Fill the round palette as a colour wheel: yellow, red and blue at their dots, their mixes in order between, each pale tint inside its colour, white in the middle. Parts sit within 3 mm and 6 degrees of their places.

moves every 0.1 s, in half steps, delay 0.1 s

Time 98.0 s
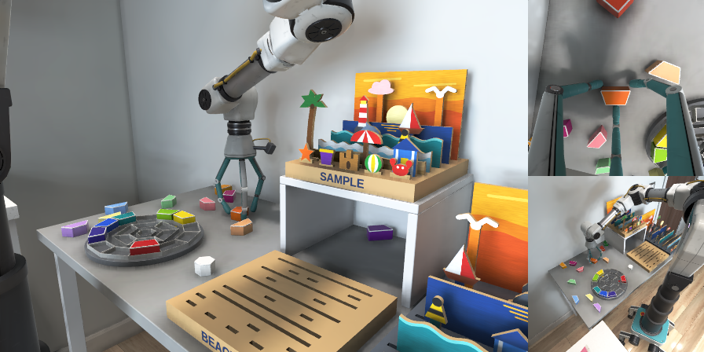C513 R484578489500600500423500436059t500464699i531518699m469518699e519466413

Rt500505500i496498500m504497500
Rt500511500i491495500m509494500
Rt500512500i490494500m510494500
Rt500500501i496497500m504498500
Rt500502499i497499499m505497499
Rt500503499i496499499m507496498
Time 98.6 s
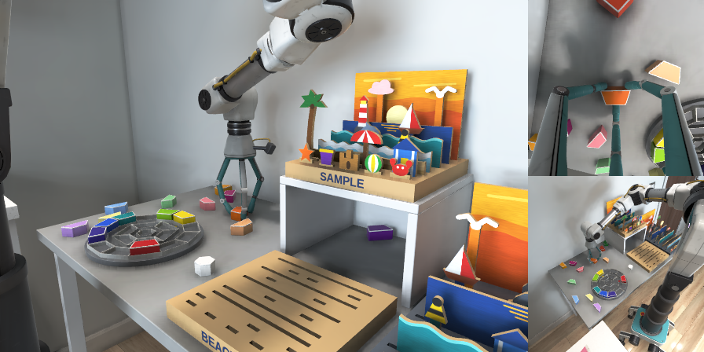C513 R484578489500600500423500436043t500472700i524513699m475514700e519466413

R498486500t500507498i493497498m508495498
R498464500
R491440489t500504499i494498499m508495498
R482424471500498500500
R461422440500496500500i495500499e540456466
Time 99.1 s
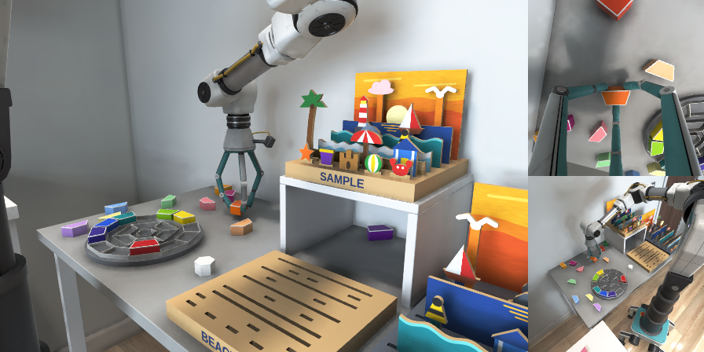C513 R483571487500600500423500436039t500475699i522511699m476514699e522462412

R441432404500494500500i495501499e542460460
R423450377500492500500
R416472363498492500500
R414490361498492500500
R414502363498492500500
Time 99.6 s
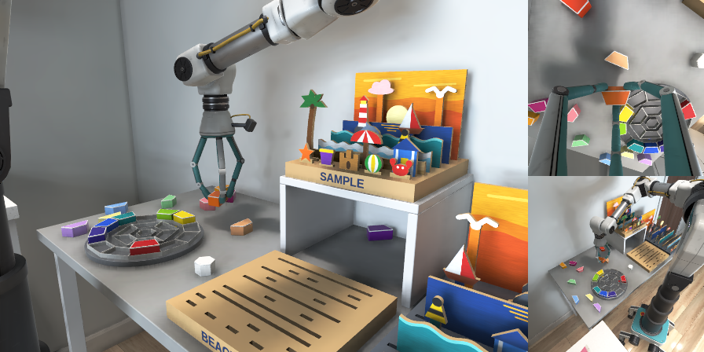C513 R469562464500600500426501432039t500475699i521511699m475514699e530458403

R423512379498492500500
R439522406e505524484
R459524440e500520492
R478518469500498502500
Ri495502499
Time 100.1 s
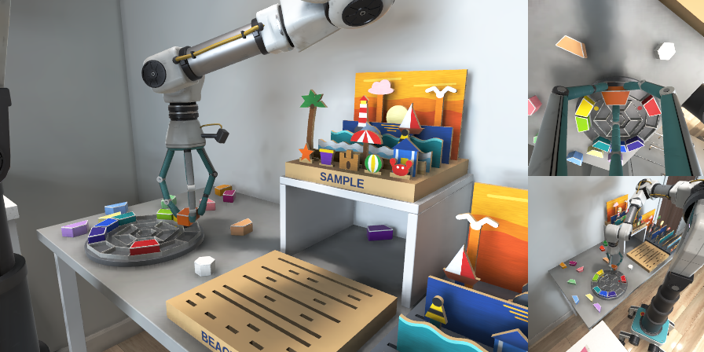C513 R458566446500600500429500430039t500475699i521511699m475514699e530462401

hold
hold
hold
Rt500503499i496498499
hold
R500502500
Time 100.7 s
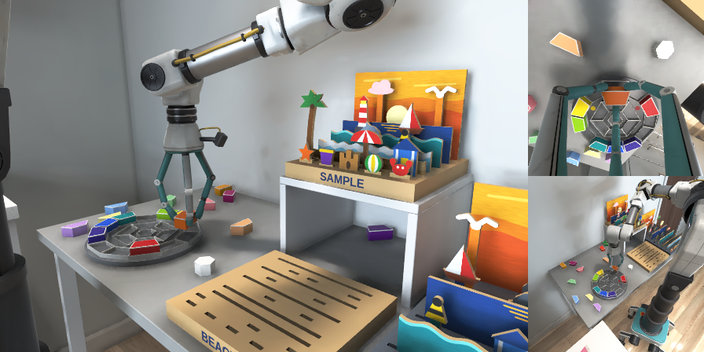C513 R458566446500600500429500430039t500476698i522511698m475514700e531463400

R502512500
R502522500
R500528500
R498528500
R498526500i495500499m508495498
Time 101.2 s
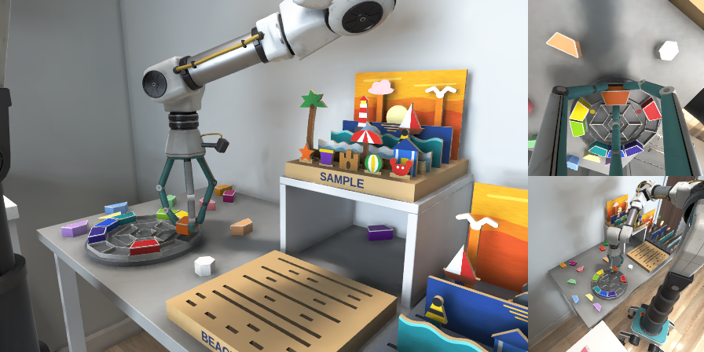C513 R458571446500600500429500430039t500476698i522511698m475514700e530465400

R498522500
R498518500
R498514500
hold
hold
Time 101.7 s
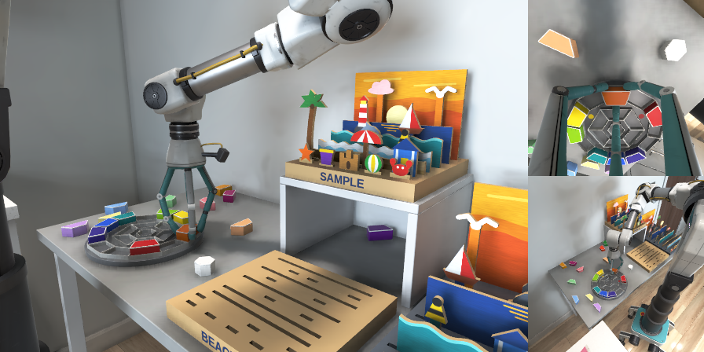C513 R458575446500600500429500430038t500476698i521511698m475515700e529467400

hold
Rt500502500i497501500m506496499
R498496498t500501500i499500500m502499500
R498492498t500499500i501500500m499500500
R498486498t500498500i501501500m499500500
R498472500t500498500i502501500m499501500
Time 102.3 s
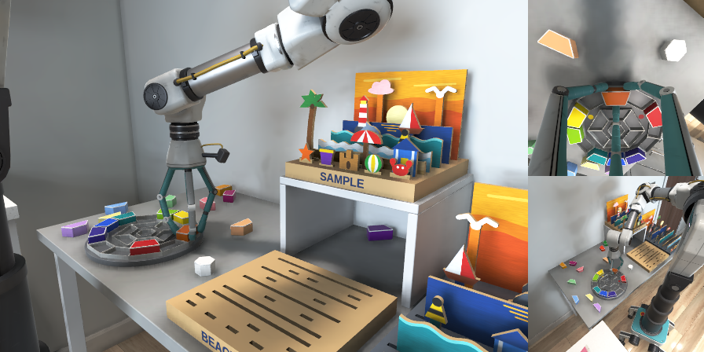C513 R458574446500600500429500430041t500475698i522511698m473515700e530467400

R498458500t500497500i503502500m498501500
R498456500t500494500i506504500m496503499
R498460500t500494501i506504501m497502500
R496476498t500495501m499501500
Ri502502501
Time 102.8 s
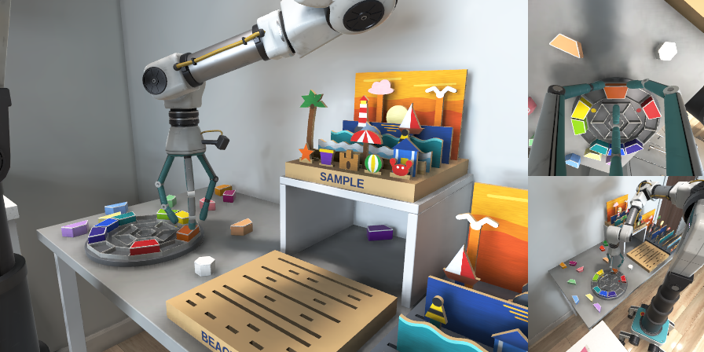C513 R459567446500600500429500430054t500467699i528516699m470518700e531463399

R496494498i501501500
Rt500499500i501501500
hold
R498498500
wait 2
R498498500
hold
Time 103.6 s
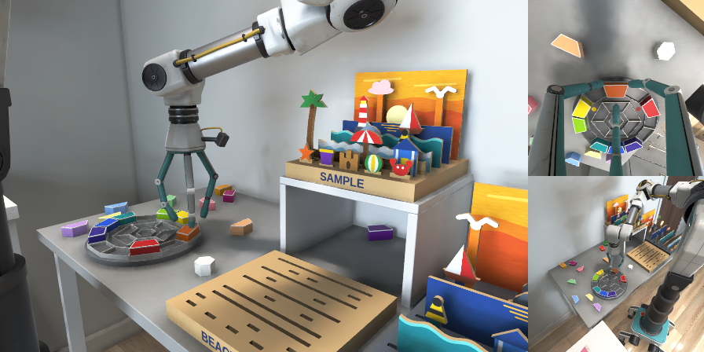C513 R459566446500600500429500430056t500466699i529517699m470518700e531463400

R498498500
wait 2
Re500480508
Re495448526
Re490424537
Re481408547
Re475404549
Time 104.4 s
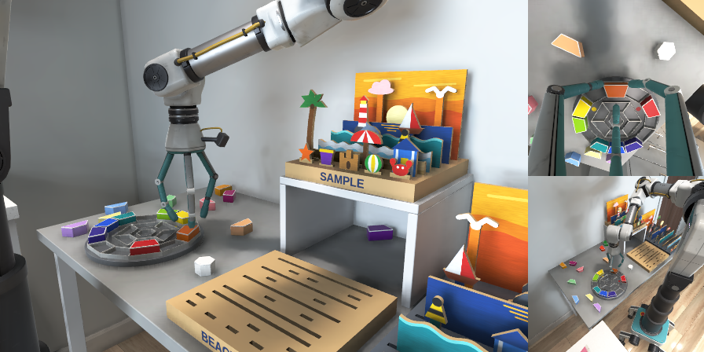C513 R458566446500600500429500430056t500466699i529517699m470518700e529453405

Re467404552
Re459406552
Re449402555
hold
hold
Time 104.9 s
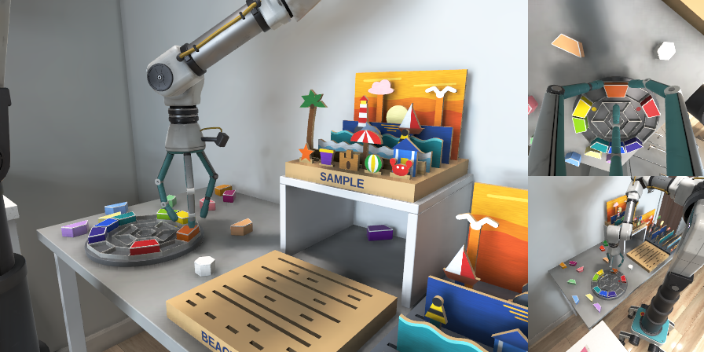C513 R459566446500600500429500430056t500466699i529517699m470518700e527445410

hold
Re451408551
Re407350585
R500496502500500498500
hold
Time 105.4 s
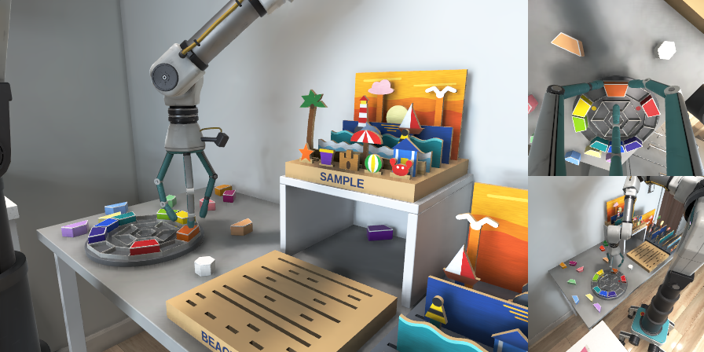C513 R458566446500600500429500429056t500466699i529517699m470518700e516428420

hold
R518494505498506500500t500499500i501501500m499500500e521504481
R539492516498512500500t500498500i502501500m498501500e540518464
R572494534498522498500e568538440
R599494548498532498500e576554424
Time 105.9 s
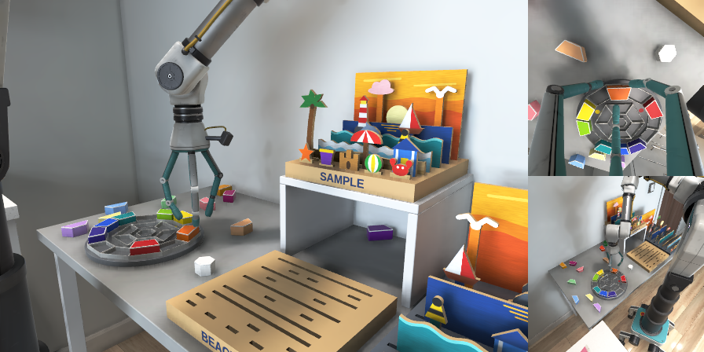C513 R464566449500600499425500434059t500464699i531518699m469518700e520428416

R617498557498538496500e579568416
R627498559498540496500
R627498559498540496500
R627498561498540496500
R627498561498542496500
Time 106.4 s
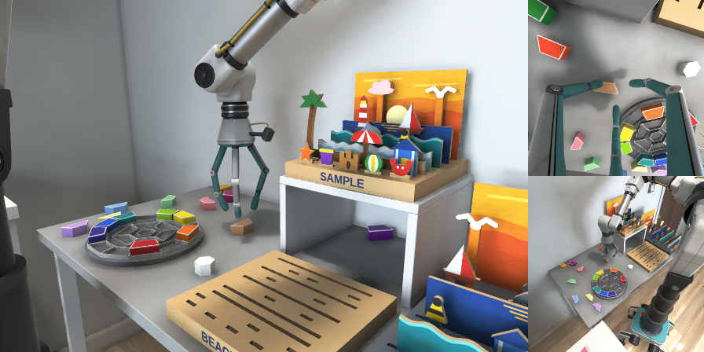C513 R490566461501600497410500457059t500464699i531518699m469518700e531437404

R627498561498542496500
R625496559500540494500
R617498557500538494500
R596508546500530496500
R568518534500522496500e509582482
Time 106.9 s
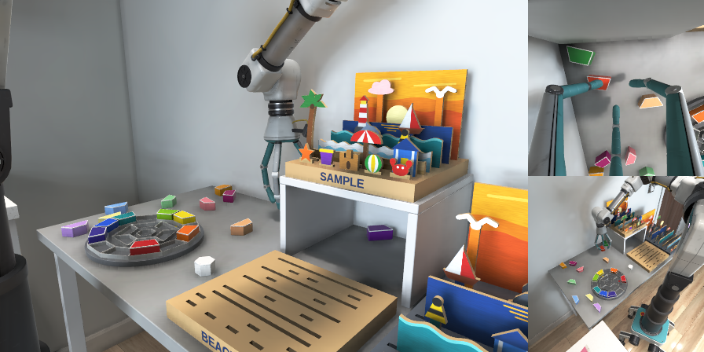C513 R515566473503600495401502484059t500464699i531518699m469518700e531440403

R537518516500512498500e511576479
R520512505500508498500
hold
R498498500
hold
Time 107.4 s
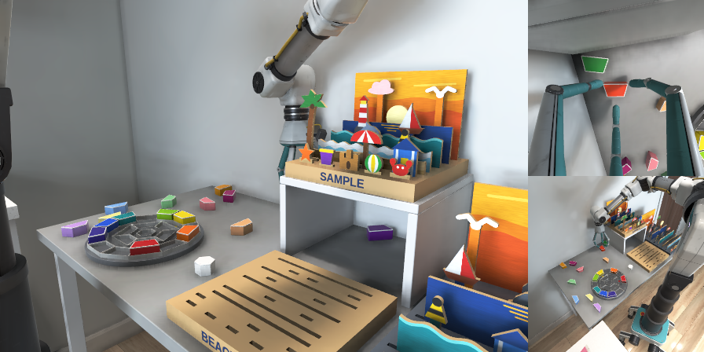C513 R520569476503600495401503490059t500464699i531518699m469518700e533449401

hold
hold
hold
R496496498
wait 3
R500522498500498500500
R504546496
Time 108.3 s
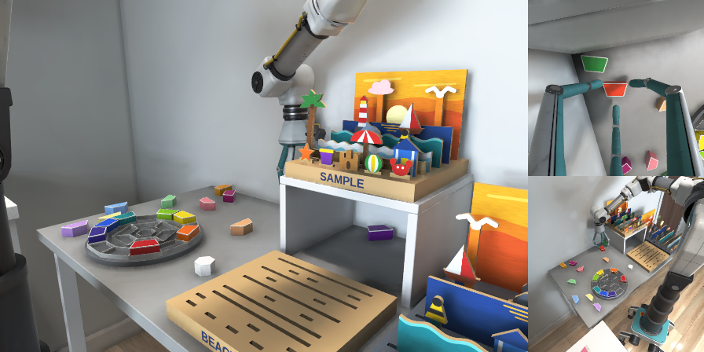C513 R520569475503600495401503490059t500464699i531518699m469518700e533449401

R502556496
R502546496
R498526498
hold
hold
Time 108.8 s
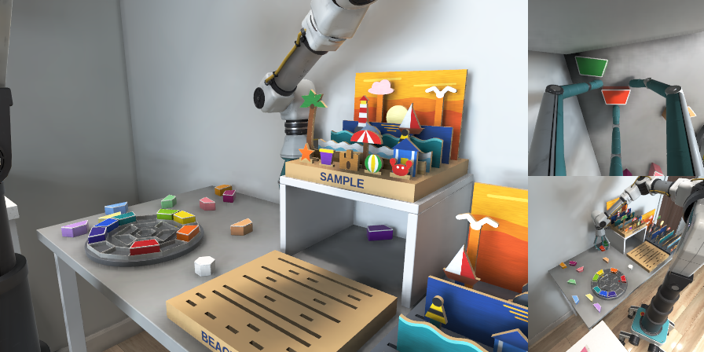C513 R521578475503600495401503489059t500464699i531518699m469518700e531455402

hold
hold
Rt500505500i495497500m505497500
R498498498t500511500i490495500m510494500
Rt500512500i490494500m511493500
Rt500502500i497499500m503498499
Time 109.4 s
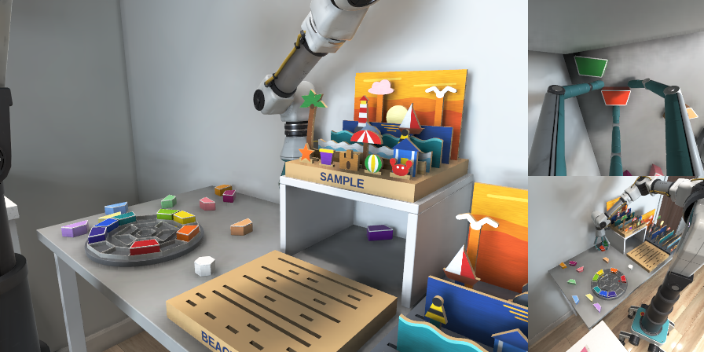C513 R521578475503600495401503489044t500472699i525514699m475515700e531455402

Rt500504498i494497498m508495497
hold
R496484498t500506499i493498499m509494498
R496462500e506478494
R486438493e513462489
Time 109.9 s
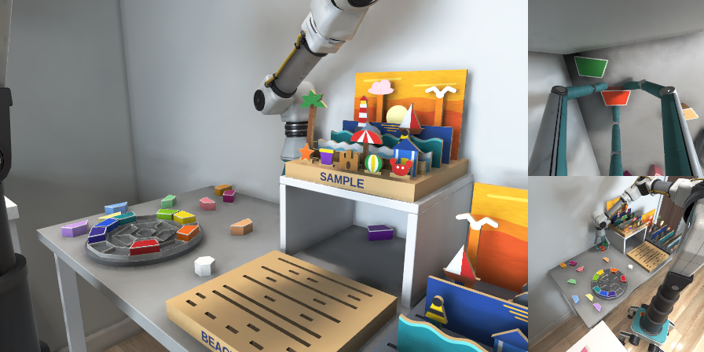C513 R521577475503600495401503489039t500475699i522511699m476514699e532454402

R469422482500498500500i494500499
R436422462500496500500
R399432440500494500500
R370450422500492500500
R355472413498490500500e509488484
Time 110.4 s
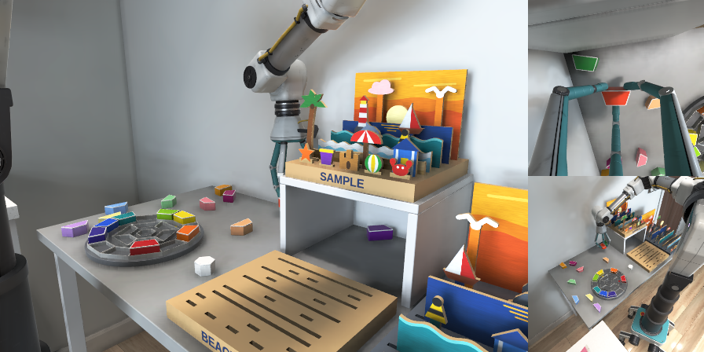C513 R507563467504600496401503486039t500476699i521512699m475514700e536445396

R351488411498490500500i494501499e500498500
R349494411498490500500e493506512
R349498411498492502500e489512519
R349496411500492502500i495497498e482514529
R351500411500492502500
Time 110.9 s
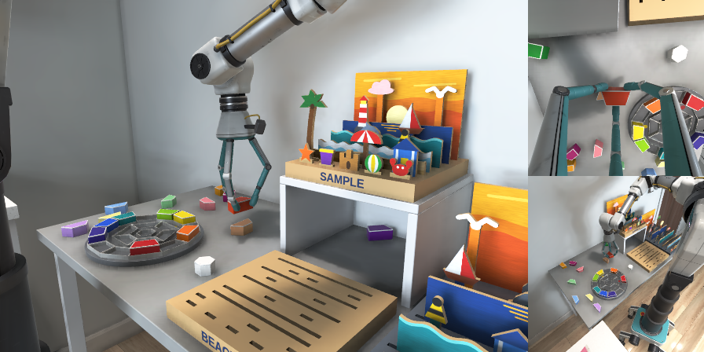C513 R477561449504600495402503479039t500476699i521512699m475514700e534446399

R355504413500492502500
R372512424498492502500
R399522440i496500499
R434524460500496500500
R465518478
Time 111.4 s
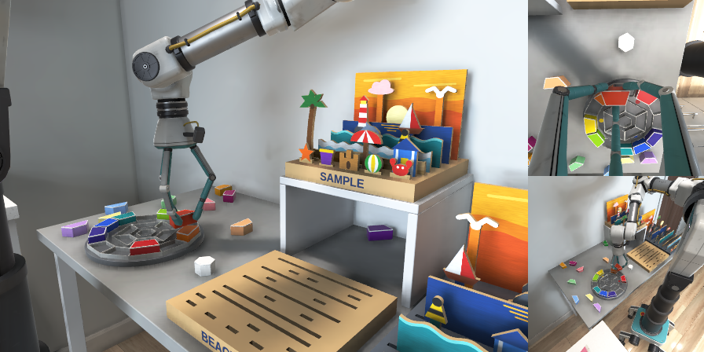C513 R453565435504600495403503475038t500476699i521510698m475514700e527454408

R484508491500498502500
hold
Ri495501499
R498498500500500500500
R498500500
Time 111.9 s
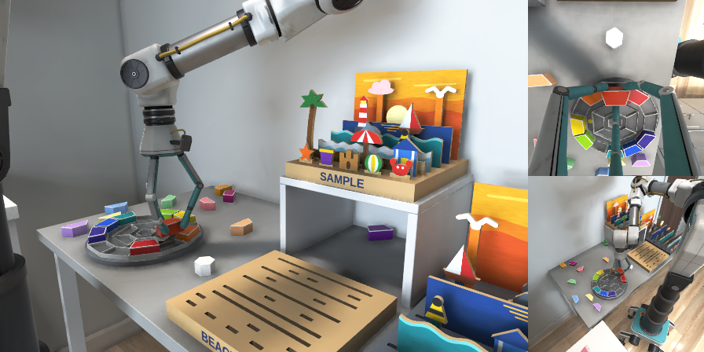C513 R451566434503600495404502474038t500476699i521510698m475514700e526455409

R500516500500502498500
R500534498500504498500
R500540498
R500536498
R498526500
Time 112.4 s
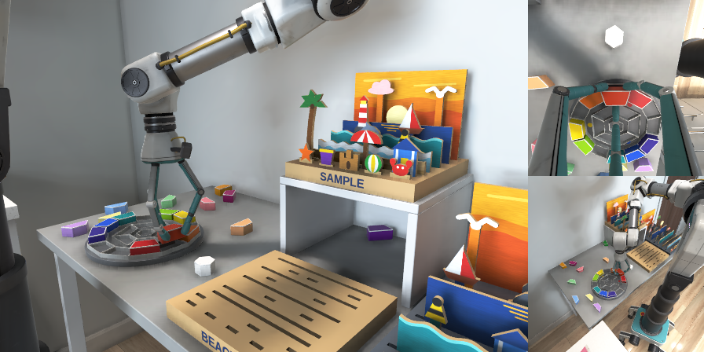C513 R451571434504600495403503475038t500476699i520511698m475514700e525459409

R498518498
hold
R498504498
hold
Ri495501499
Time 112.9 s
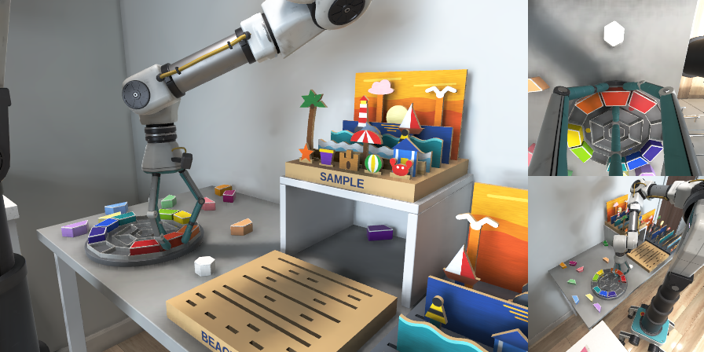C513 R451574434504600495403503476037t500477699i520511698m475514700e525461409

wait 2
Rt500501500i498501500m505497499
R498496498t500499500i500499500m501500500
R498494498i501500500m499500500
R498488500t500498500i502501500m499501500
R498472500t500498500i502502500m499501500
R498458504t500497500i503502500m498501500
R493452520500502500500t500492500i506505500m495503499e504464506
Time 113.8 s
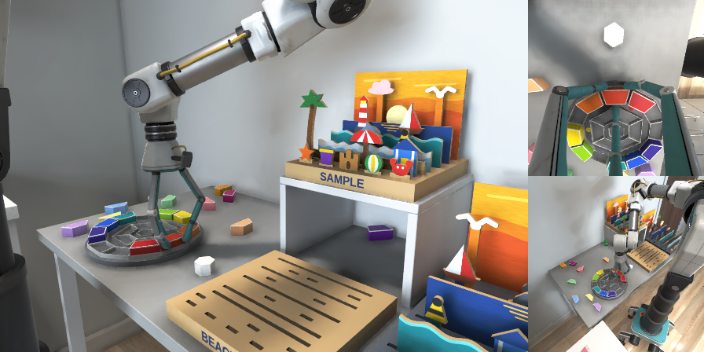C513 R451572434504600495403503476042t500474699i522512699m472516700e526459409

R485458543500506500500i506504500m497502499e493464520
R473472583502512500500i505504501m499501500
R463484616502516500500t500498501
R458494638502518500500
R455496648504520502500
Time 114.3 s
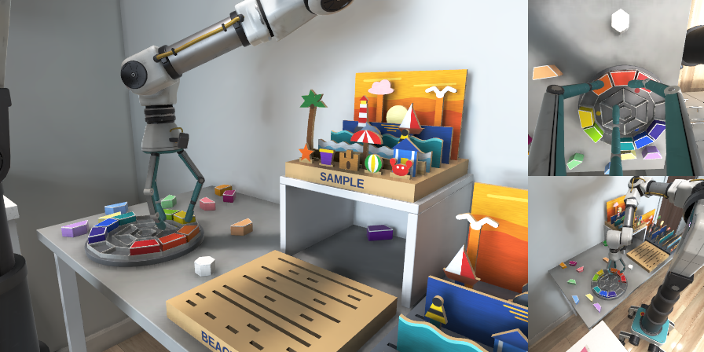C513 R448566448504600496402503482056t500466699i529517699m469518700e518455418

R455498650504520502500
R457496650504520502500e424504560
R457496650504520502500
R457496650504520500500
R455498650506520500500
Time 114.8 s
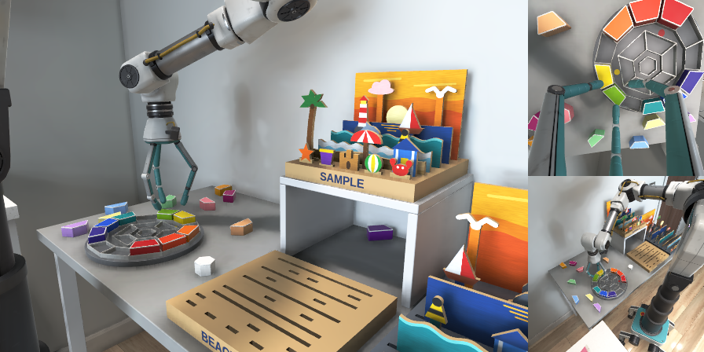C513 R439565479502600497400502497056t500466700i530517700m470518700e502456431

R455498648506520502500
R458498644506520502500
R460498638504520502500e373524543
R467508612504516500500
R475518583504512500500
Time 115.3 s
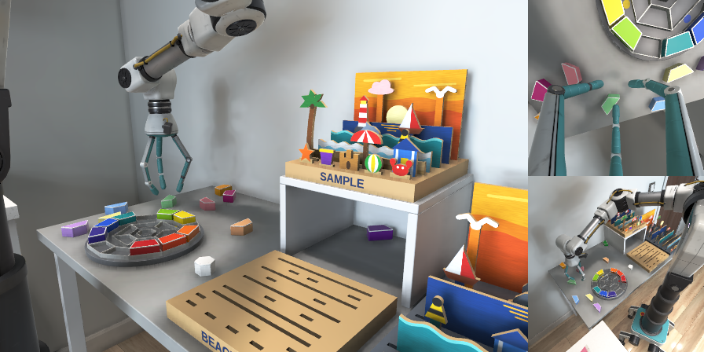C513 R431566510500600498401500511056t500466700i530517700m470518700e477462440

R485518545
hold
hold
hold
hold
